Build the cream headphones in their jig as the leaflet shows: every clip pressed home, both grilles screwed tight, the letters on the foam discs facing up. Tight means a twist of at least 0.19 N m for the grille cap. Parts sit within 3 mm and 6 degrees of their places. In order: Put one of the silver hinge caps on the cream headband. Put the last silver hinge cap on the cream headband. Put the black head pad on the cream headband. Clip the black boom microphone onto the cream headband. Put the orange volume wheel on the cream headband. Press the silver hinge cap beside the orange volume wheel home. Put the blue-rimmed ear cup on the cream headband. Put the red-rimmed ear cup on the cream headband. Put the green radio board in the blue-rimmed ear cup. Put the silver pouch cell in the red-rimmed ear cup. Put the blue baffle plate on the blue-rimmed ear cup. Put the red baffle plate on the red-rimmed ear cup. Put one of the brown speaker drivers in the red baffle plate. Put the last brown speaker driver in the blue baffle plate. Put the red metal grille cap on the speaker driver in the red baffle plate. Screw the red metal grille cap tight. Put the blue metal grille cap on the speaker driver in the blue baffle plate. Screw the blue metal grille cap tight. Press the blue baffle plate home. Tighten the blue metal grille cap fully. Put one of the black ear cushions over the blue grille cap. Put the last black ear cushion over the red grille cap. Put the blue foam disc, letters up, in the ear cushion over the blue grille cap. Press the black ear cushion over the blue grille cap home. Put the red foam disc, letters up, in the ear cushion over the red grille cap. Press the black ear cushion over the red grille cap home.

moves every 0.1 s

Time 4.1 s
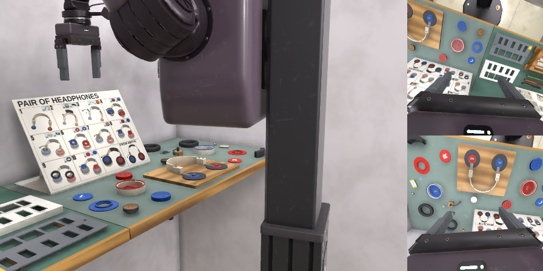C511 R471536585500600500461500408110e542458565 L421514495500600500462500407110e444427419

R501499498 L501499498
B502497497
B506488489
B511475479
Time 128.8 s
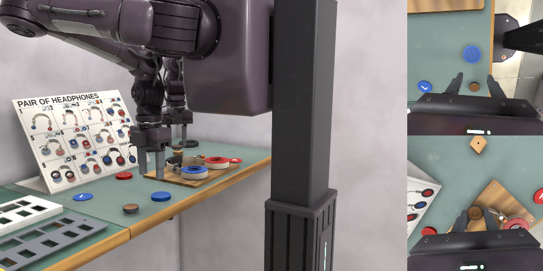C511 R477579584500600500599500517038e544486603 L463578492500600500574500433057e411477452

R545497477
R545498477
R544499477
R541501478
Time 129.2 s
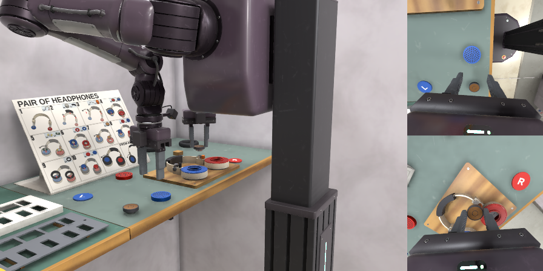C511 R497578575500600500599500517038e561487602 L464578492500600500574500433057e411477452

R537502481
R526504487
R516507491
R507507495
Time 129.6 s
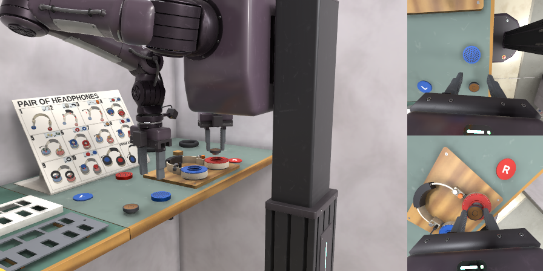C511 R509580569500600500599500517038e571489600 L464578492500600500574500433057e411477452

R502505498
hold
R500500499
hold
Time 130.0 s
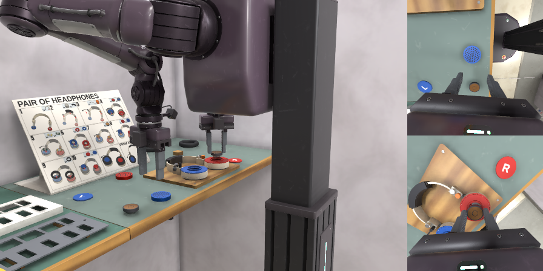C511 R509582569500600500599500517038e571489600 L463578492500600500574500433057e411477452

hold
hold
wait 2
R501501499
R501503499
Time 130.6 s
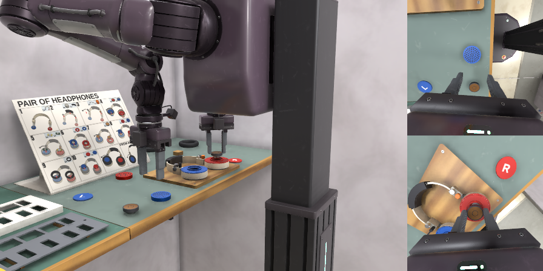C511 R509582569500600500599500517038e571489600 L463578492500600500574500433057e411477452

R500506499
R500509498
R500509498
R501507499
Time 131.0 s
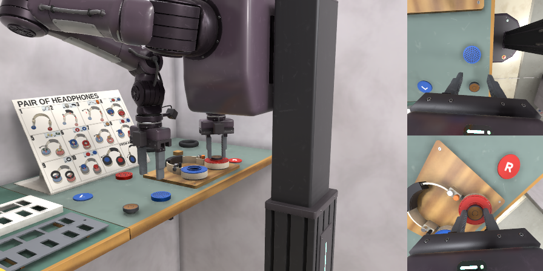C511 R509586569500600500599500517038e570490600 L463578492500600500574500433057e411477452

R501504499
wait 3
R501500499
R500499499500500500514
R500499499500500500510
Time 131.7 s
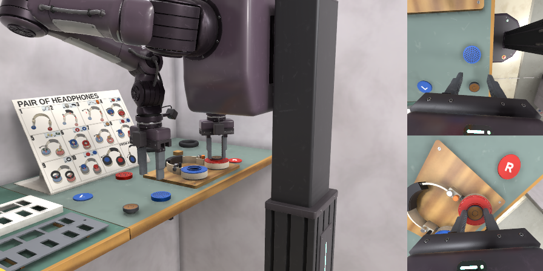C511 R509586569500600500599500517038e570491600 L463578492500600500574500433057e411477452

hold
R501499498
hold
hold
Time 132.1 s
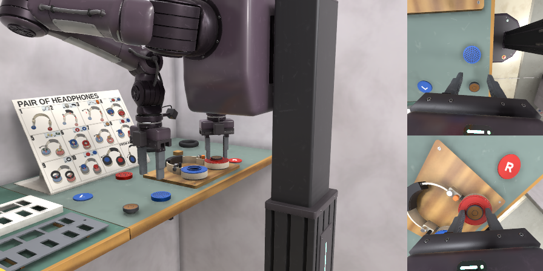C511 R509586569500600500599500517048e570491600 L464578492500600500574500433057e411477452

hold
hold
R496491498 L496502493
R490483497 L490505487
R475482494501497500500e467492508 L484509480
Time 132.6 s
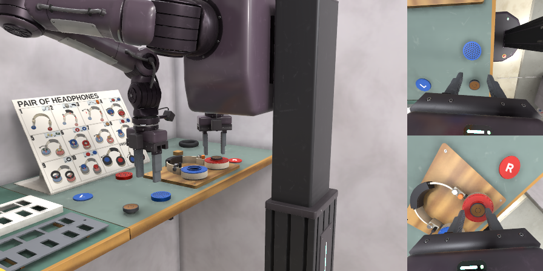C511 R506582568500600500598500518048e568490600 L461579488500600500574500433057e410478448

R459486492501492500523 L479512475
R450491491500485499500e440489508 L478514475
R447495490500477499500e437485503 L481514478
R448496491500468500500e441487497 L487512485
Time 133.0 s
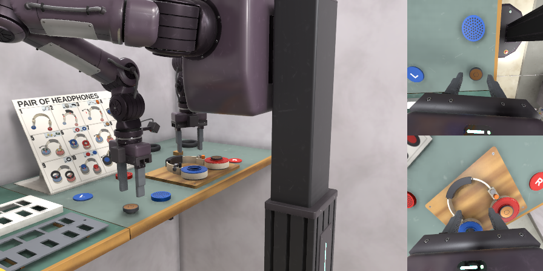C511 R484579564501600500590499545069e543485603 L452585479500600500574500433057e409480432

R449497491500461500500e445492492 L494510491e500512485
R449498491500460501500e447494488 L499508495e501513492
R448498490500462501500 L500505499e500509496
R451498491500469501500 Le499506500
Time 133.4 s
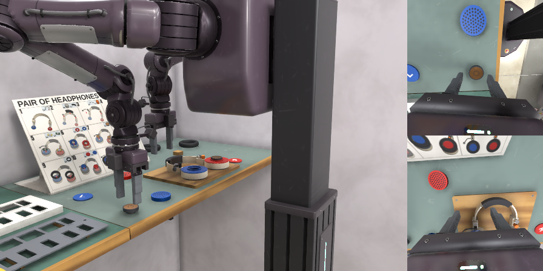C511 R464578561501600500555499583071e520481598 L451589477500600500574500433057e409485427

R455498492500478501500
R466499494500487501500
R478499495500494500500
R487499497
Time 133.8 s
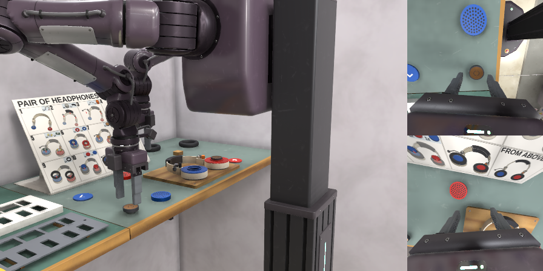C511 R447578558501600500534500594071e507480591 L451589477500600500574500433057e409485427

R493500499
R497500500
hold
hold
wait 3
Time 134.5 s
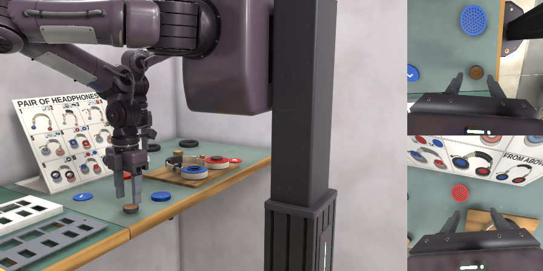C511 R445578558500600500534500594071e505481590 L451589477500600500574500433057e409485427

R503500501 L502499500
hold
hold
L501500500
L501500500
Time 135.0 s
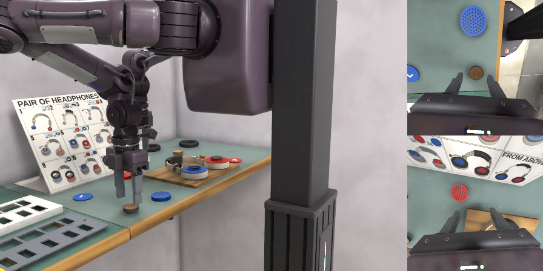C511 R446578558500600500535500594071e506481590 L451589477500600500574500433057e409485427

hold
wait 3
L503505499
L504511499
L503512499
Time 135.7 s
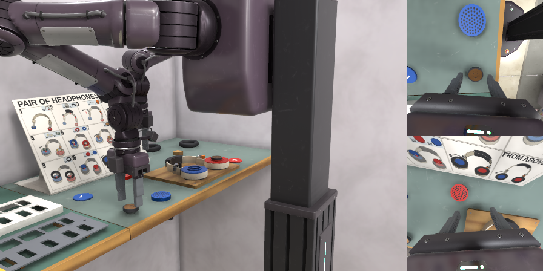C511 R446578558500600500535500594071e506481590 L451590477500600500574500433057e409487428

L501509500
hold
L502501499
L501500499500500500460
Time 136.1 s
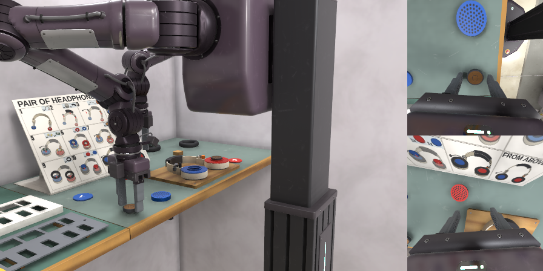C511 R446578558500600500535500594071e506481590 L452594477500600500574500433057e409489429

L501500499500500500460
L501499500500500501460
L501499500500500501460
L501499500500500500461
